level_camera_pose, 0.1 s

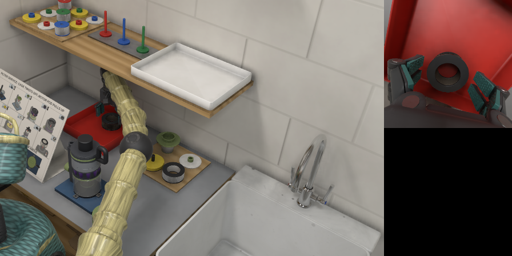R -241 1213 1721, 1 100 0, -90 1 44, 104. Base. Camera 1261, 6 58 81, 100 -10 0
R440803680501600500410501544104 B500500500

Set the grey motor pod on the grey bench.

R439800673501600499414501551104
